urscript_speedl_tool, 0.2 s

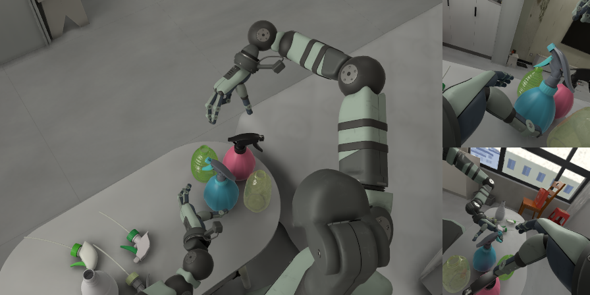R 31 925 686, 7 86 -51, -92 -13 -36, 81, tips 12 -10 103, 20 89 104, 6 89 105, -9 34 55. L -28 1104 549, 53 37 76, 82 0 -57, 81, tips 13 20 98, 18 -98 99, 4 -99 100, -10 -99 97. Camera 1624, 1 84 54, 100 -1 0

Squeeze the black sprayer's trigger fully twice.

speedl(in_tool([-0.117, -0.118, 0.026, -0.25, 0.95, 0.65]), a=5) # right
rq_move(0) # right
set_thumb([0.000, 0.000, 0.000]) # right
set_index([0.000, 0.000, 0.000]) # right
set_middle([0.000, 0.000, 0.000]) # right
set_ring([0.000, 0.000, 0.000]) # right
speedl(in_tool([0.000, 0.000, 0.000, 0.00, 0.00, 0.00]), a=5) # left
rq_move(0) # left
set_thumb([0.000, 0.000, 0.000]) # left
set_index([0.000, 0.000, 0.000]) # left
set_middle([0.000, 0.000, 0.000]) # left
set_ring([0.000, 0.000, 0.000]) # left
